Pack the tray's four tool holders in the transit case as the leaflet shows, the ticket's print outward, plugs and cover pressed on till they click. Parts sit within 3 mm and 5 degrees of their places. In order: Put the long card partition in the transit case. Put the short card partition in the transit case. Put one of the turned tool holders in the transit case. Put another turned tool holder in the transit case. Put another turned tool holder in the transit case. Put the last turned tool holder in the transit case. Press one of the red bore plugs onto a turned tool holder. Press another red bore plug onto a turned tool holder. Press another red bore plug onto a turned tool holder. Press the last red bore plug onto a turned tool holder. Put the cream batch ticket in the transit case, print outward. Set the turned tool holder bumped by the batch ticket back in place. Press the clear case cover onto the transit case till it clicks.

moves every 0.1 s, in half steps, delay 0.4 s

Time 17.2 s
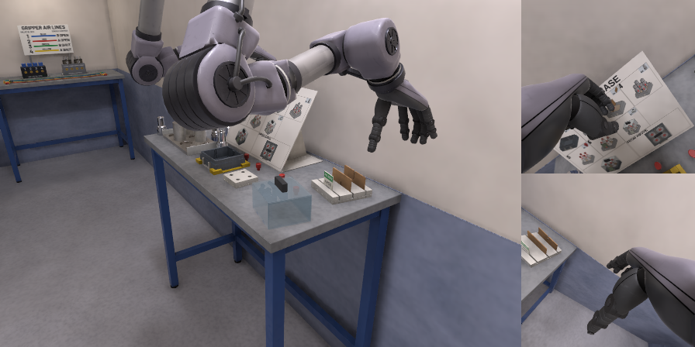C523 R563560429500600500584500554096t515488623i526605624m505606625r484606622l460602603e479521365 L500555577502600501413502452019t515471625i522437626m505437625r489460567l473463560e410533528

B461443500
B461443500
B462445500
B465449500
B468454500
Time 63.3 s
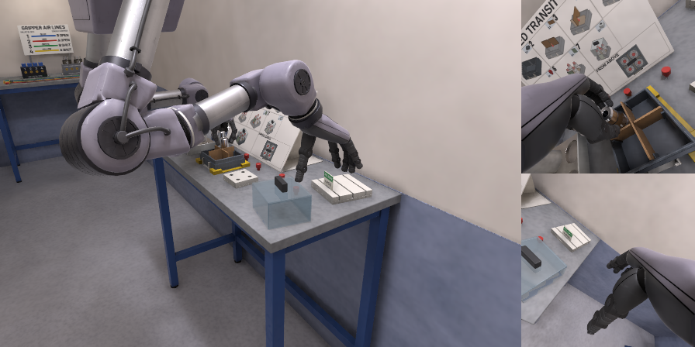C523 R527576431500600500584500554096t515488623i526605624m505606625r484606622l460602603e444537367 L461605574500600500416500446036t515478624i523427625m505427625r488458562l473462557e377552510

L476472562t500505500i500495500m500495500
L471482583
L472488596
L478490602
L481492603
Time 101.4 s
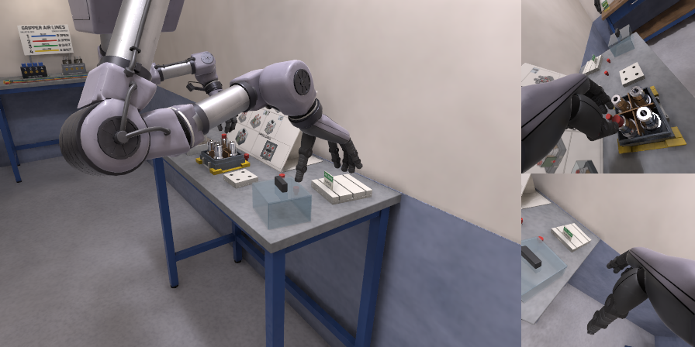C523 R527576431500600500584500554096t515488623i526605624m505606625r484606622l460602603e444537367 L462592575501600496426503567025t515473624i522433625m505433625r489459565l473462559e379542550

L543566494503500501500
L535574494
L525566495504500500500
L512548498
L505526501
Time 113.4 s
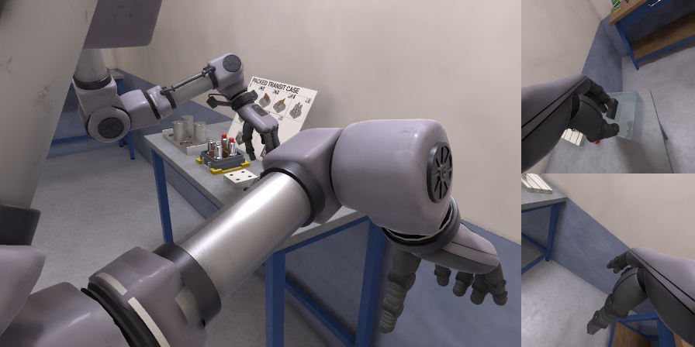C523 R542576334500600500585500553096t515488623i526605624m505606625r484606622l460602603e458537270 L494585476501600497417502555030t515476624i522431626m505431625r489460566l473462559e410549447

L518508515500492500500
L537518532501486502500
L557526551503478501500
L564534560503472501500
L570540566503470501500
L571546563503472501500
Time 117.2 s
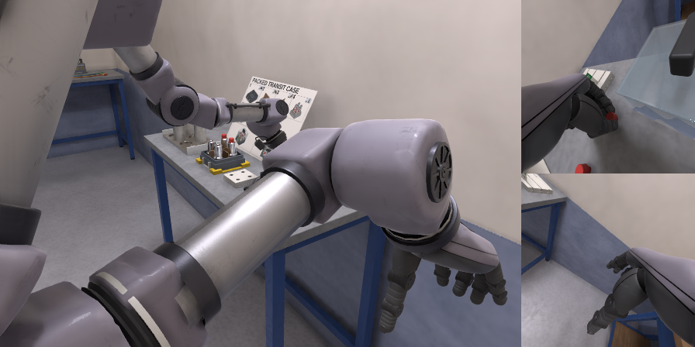C523 R542576334500600500585500553096t515488623i526605624m505606625r484606622l460602603e458537270 L520618500500600501402500521012t515469625i521441626m505442625r489460566l473462559e447542451

L479466519500494500500r500500497l500500498
L458462540499486498500
L440464557499480498500r500499497l500499498
L429466568499478498500t504471488i499518493m500515493l500499498
L425468570499476498500t504473489i499517494m500514494
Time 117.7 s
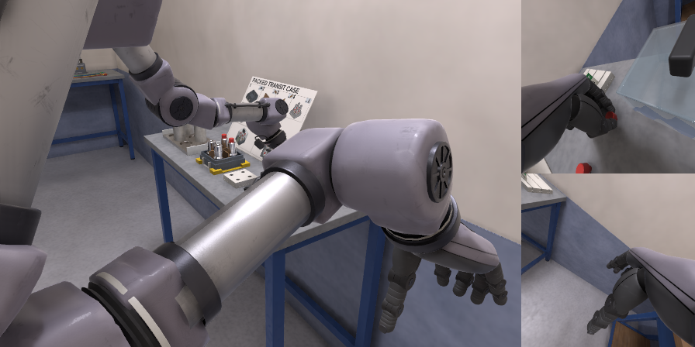C523 R542576334500600500585500553096t515488623i526605624m505606625r484606622l460602603e458537270 L520616501500600500402500521010t514466624i521441626m505441625r489460561l473462555e446543451

L424468573499476498500m500514493r500499499l500499498
L423468571499476498500
L424468573500476500500
L423468571500476500500
L423466574499476498500
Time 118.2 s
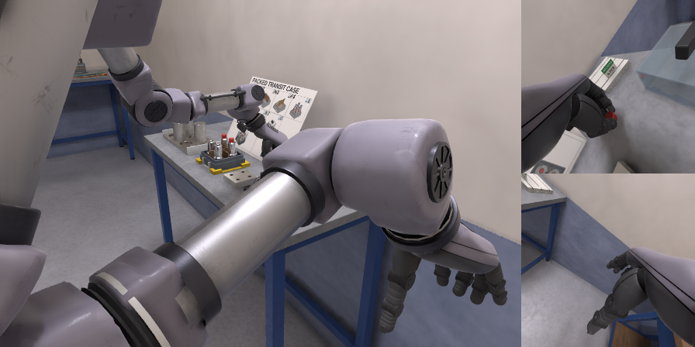C523 R542576334500600500585500553096t515488623i526605624m505606625r484606622l460602603e458537270 L506607513501600500400501506010t514466624i521441626m505441625r488459557l473462553e429543458

L423468571499476498500
L425468570499476498500
L425470570500476500500
L423472571500476500500
L423478571501476497500
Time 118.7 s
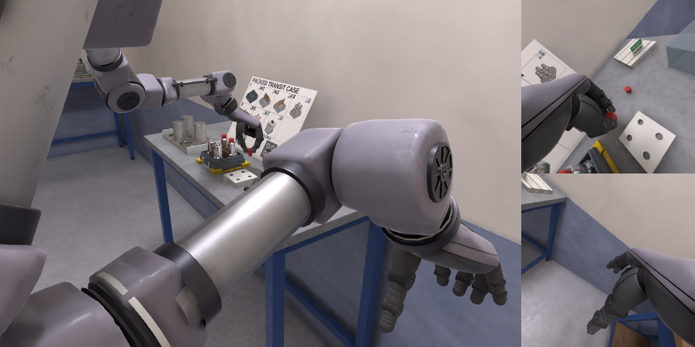C523 R542576334500600500584500553096t515488623i526605624m505606625r484606622l460602603e458537270 L486599533502600500401502483010t514467624i521441626m505442626r488458556l472461551e412536468

L423488571501476497500
L425500570500476500500
L440512557500480500500t504471487i499518492m500515492r500499499l500499500
L462518538502486499500
L480516518t505467485i498520491m500516491
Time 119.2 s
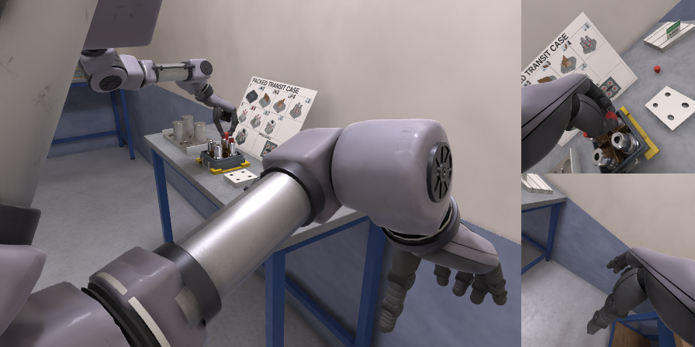C523 R542576334500600500585500553096t515488623i526605624m505606625r484606622l460602603e458537270 L463590554503600500409503460010t514467624i521441626m505442625r488458556l472461551e400526477

L494506506501498502500t505466484m500517491
hold
hold
Lt505469486i498519492m500516492
Lt504473489i499516493m500514493
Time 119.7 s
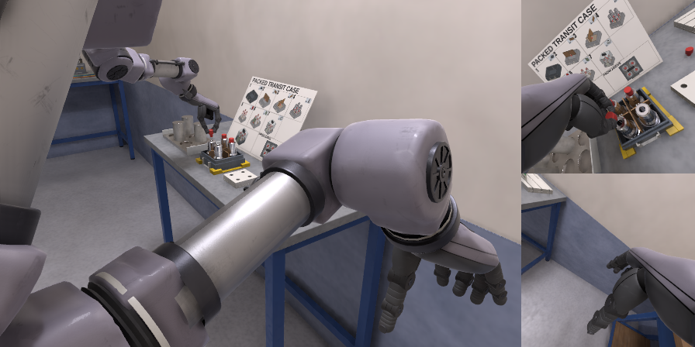C523 R542576334500600500585500553096t515488623i526605624m505606625r484606622l460602603e458537270 L450592567504600500416504446010t514467624i521442626m505442625r488457555l472460551e404522481

L501504497
L500508496
L499510494
L498510497
L500508500
L501508502
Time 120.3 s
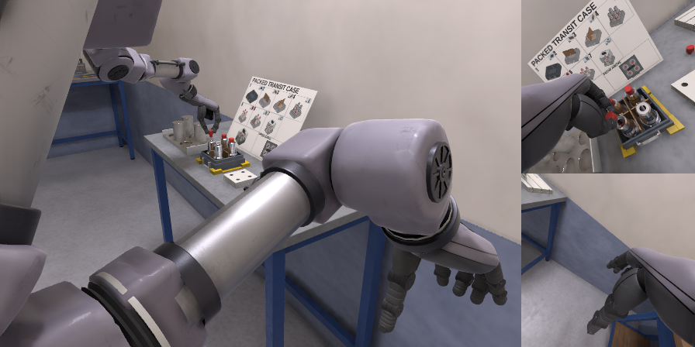C523 R542576334500600500585500553096t515488623i526605624m505606625r484606622l460602603e458537270 L450593567504600501416503446010t514467624i521442626m505442625r488457555l472460551e404522481

L500510500
L500510500
L500508500
L500508500
L500510500
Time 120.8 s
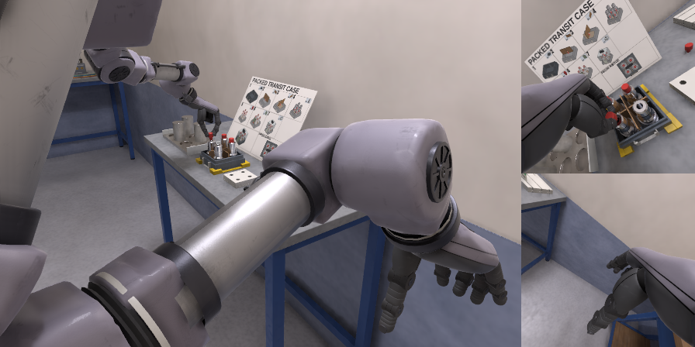C523 R542576334500600500585500553096t515488623i526605624m505606625r484606622l460602603e458537270 L450595566504600500416503446010t514467624i521442626m505442625r488457555l472460551e405522481

hold
hold
hold
L499504498
L498508497
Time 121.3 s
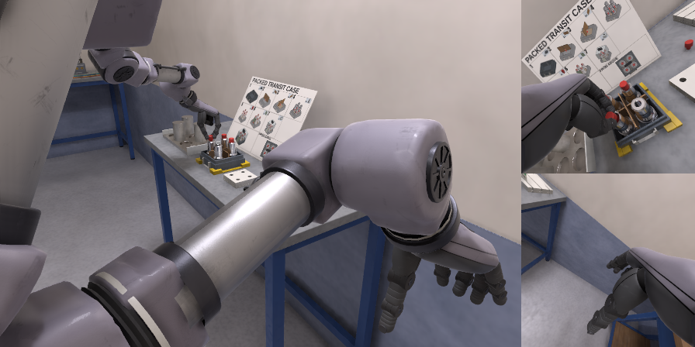C523 R542576334500600500585500553096t515488623i526605624m505606625r484606622l460602603e458537270 L449598566504600501416503446010t514467624i521442626m505442625r488457555l472460551e407523481

L499514494
L499518494t505471488i499518493m500515492
L497522490t506468485i498519492m500516491
L496526489t506464483i498521491m500518490
L498526488t505462481i498522490
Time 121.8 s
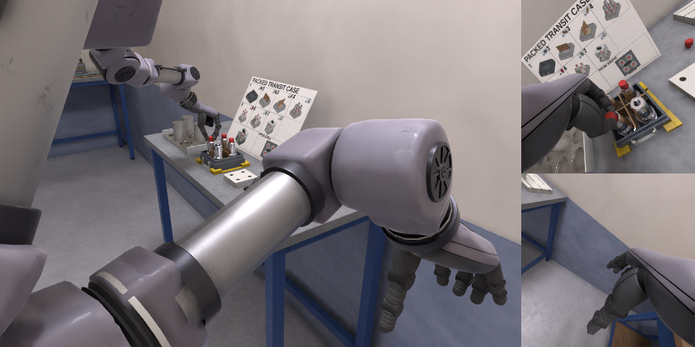C523 R542576334500600500585500553096t515488623i526605624m505606625r484606622l460602603e458537270 L450599566504600501416504446010t514467624i521442626m505442625r488457555l472460551e408523481

hold
L496518489
L498510492
L500504496
L499500498
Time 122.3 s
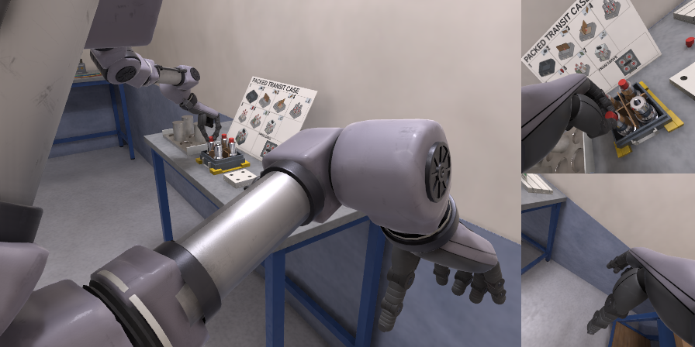C523 R542576334500600500585500553096t515488623i526605624m505606625r484606622l460602603e458537270 L450599566504600502416504446009t514466624i521442626m505442625r488457555l472460551e408523481

L499498498
hold
Lt505469486i499518493m500516492
Lt505473489i499516494m500514493
Lt504479492i499512495m500511495
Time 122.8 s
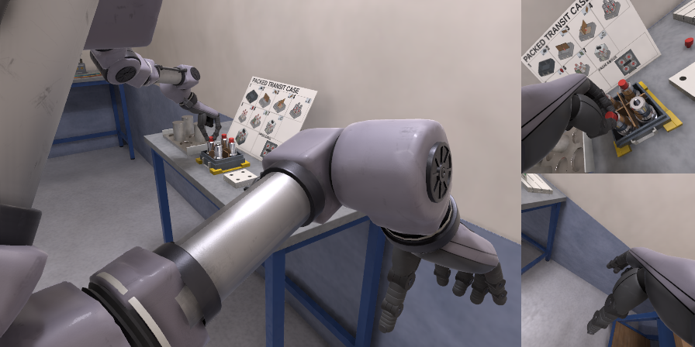C523 R542576334500600500585500553096t515488623i526605624m505606625r484606622l460602603e458537270 L450599566503600501416503446009t514466624i521442626m505441625r488457555l472460551e408523481

Lt501493498i500505498m500504498
Lt499500500i500500499m500499500
Lt499500500
Lt499500500i500499500
Lt500500499m500500499
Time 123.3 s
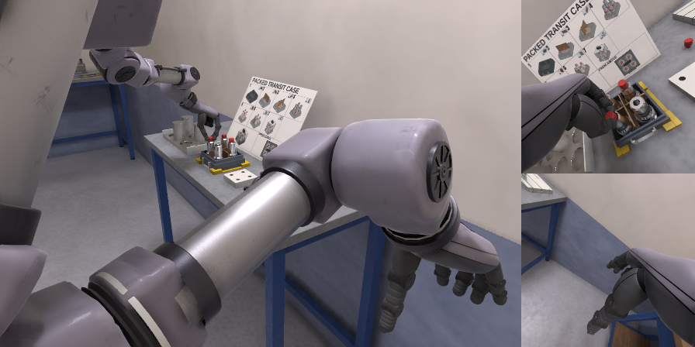C523 R542576334500600500585500553096t515488623i526605624m505606625r484606622l460602603e458537270 L449599566503600501416503446010t514466624i521441626m505441625r488457555l472460551e408523481

Lt500503499i500498500m500498499
Lt501506499i501493499m500494499r500501503l500501502
Lt501506500m500493499r500503506l500501504
Lt501502501i500496500m500496500r500502507l500501504
L500496500m500499501r500502506l500501505
L503478501m500501501r500500505l500501504
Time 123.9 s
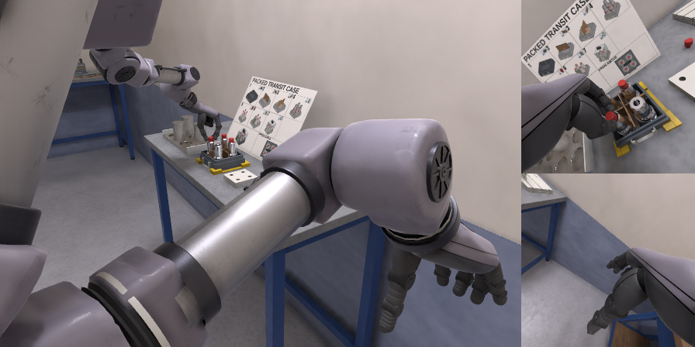C523 R542576334500600500585500553096t515488623i526605624m505606625r484606622l460602603e458537270 L449599566504600501416503446015t513469624i522439626m505439625r488457555l472460551e408523481

L507458496t501502500i500498500m500498500l500501504
L522456483r500500502
L539462471
L563474457
L580484447498500501500
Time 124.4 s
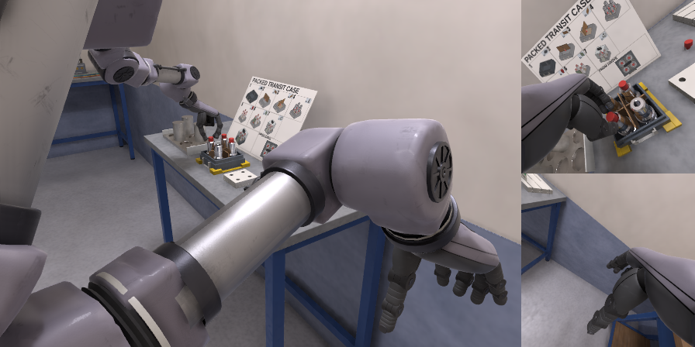C523 R542576334500600500585500553096t515488623i526605624m505606625r484606622l460602603e458537270 L450597566504600501416503446025t514473624i522433626m505433625r489460564l473462557e406523481

L588502441
L586516442
L584526441501500502500
L586532442
L585536443
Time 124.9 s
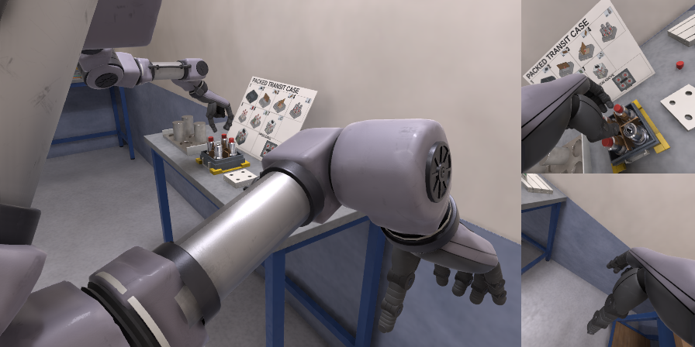C523 R542576334500600500585500553096t515488623i526605624m505606625r484606622l460602603e458537270 L462588557503600500416503446029t515475624i522431625m505431625r489460566l473462559e400526476

L583538444499500503500
L583538444
L586538442
L582540442
L574538448501500502500
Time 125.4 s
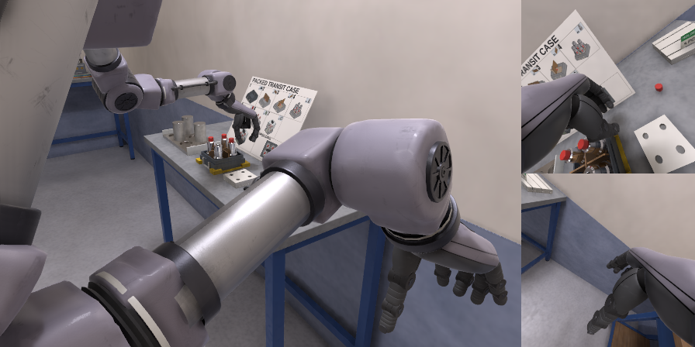C523 R542576334500600500585500553096t515488623i526605624m505606625r484606622l460602603e458537270 L483594543502600500416502446029t515475624i522431625m505431625r489460566l473462559e414539466

L556540461
L536538475
L515524489
hold
hold
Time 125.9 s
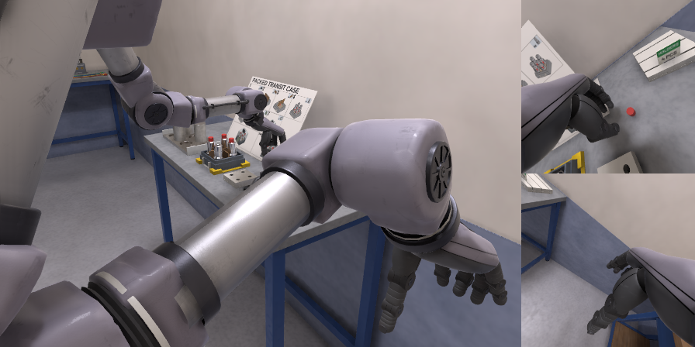C523 R542576334500600500585500553096t515488623i526605624m505606625r484606622l460602603e458537270 L506605527500600500416500446029t515475624i522431625m505431625r489460566l473462559e434545454

L498500501
hold
hold
L500510500
L500520500
L500526500
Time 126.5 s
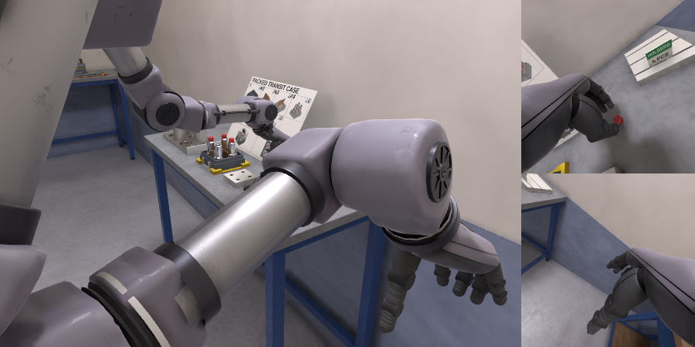C523 R542576334500600500585500553096t515488623i526605624m505606625r484606622l460602603e458537270 L511610523500600500416500446029t515475624i522431625m505431625r489460566l473462559e439545451

L500524500t500498500i500502500m500501500
L500522500t500495500i499505500m500504500
L500520500
L500512500t500496500i499506500m500504500
Lt500496500i499506500m500505500
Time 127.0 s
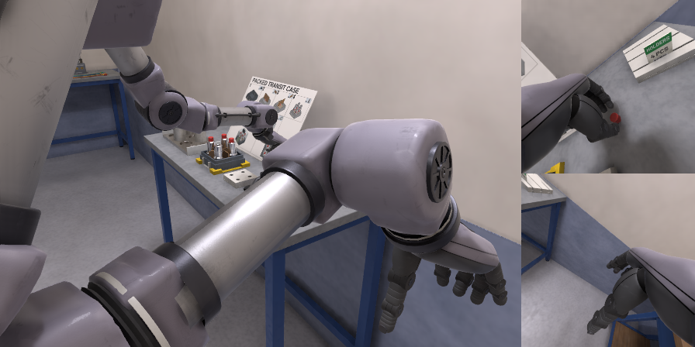C523 R542576334500600500585500553096t515488623i526605624m505606625r484606622l460602603e458537270 L511615524500600500416500446029t515475624i522431625m505431625r489460566l473462559e440544452

Li499506500
Lt500496500i499506500m500505500
Lt500501500i500501499m500505500
Lm500505500
Li500500499m500505500
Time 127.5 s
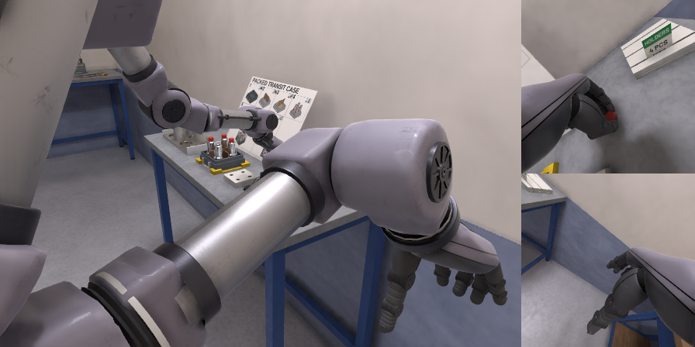C523 R542576334500600500585500553096t515488623i526605624m505606625r484606622l460602603e458537270 L511618524500600500416500446016t515469624i522439626m505437625r489460566l473462559e442543452

Lt501489498i499506499m500502499
Lt502475492i499513497m500507496r500500498l500500498
Lt502473491i499514496m500508495r500500497
L498498501t503472489i499516494m500512494l500500497
L488482507t504474489i499517493m500512493r500500497
